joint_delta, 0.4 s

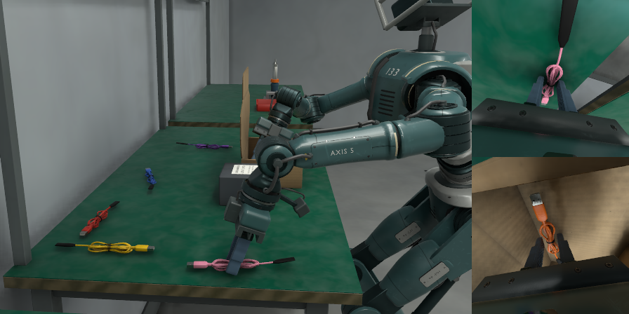R joints 62 25 -67 112 51 -83 -19, 468 1 28, 39 33 -86, -91 -1 -42, 27. L joints 89 80 -97 71 93 -63 -3, 484 606 15, 33 4 -94, -12 99 0, 27. Torso joints 257. Base. Camera 402 1422 441, 9 -96 -27, -100 -10 0

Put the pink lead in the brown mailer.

R498500498498498502499511 L501501501502499498501491 B500500500
